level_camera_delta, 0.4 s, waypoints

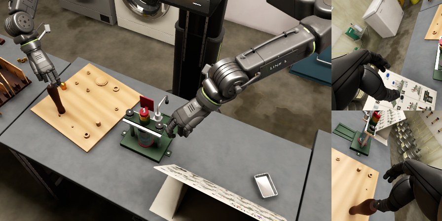R -380 767 692, 1 100 0, 61 -1 -79, 49, tips 13 8 104, 20 70 106, 5 70 105, -8 34 56, -17 33 50. L 59 663 425, 0 100 0, 92 0 39, 50, tips 12 -8 104, 20 -70 106, 5 -71 105, -8 -34 56, -18 -33 50. Base. Camera 985, 2 81 59, 100 -2 0

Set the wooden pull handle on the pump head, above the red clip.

R474515509500489501499t500500500i500500500m500500500r500500499l499500499 L501500500500500500499t500500500i500501500m500501500r500500500l500500500 B500500500
